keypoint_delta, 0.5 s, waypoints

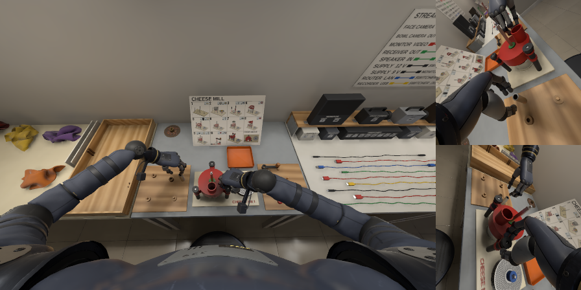R 47 639 227, 1 100 1, -84 0 55, 27, tips 16 27 124, 23 69 125, 6 69 125, -10 42 57, -22 42 52. L -202 663 319, 0 100 0, -98 0 -18, 29, tips 15 -24 124, 24 -69 125, 7 -69 125, -10 -40 66, -21 -39 60. Base. Head 0 54. Camera 1626, 0 81 58, 100 0 0

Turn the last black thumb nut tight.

R500498501504501549492500447t500498500i500501500m500500500r500500504l501498504 L500500500495500499504500500t500500500i500500500m500500500r500500501l501500500 B500500500
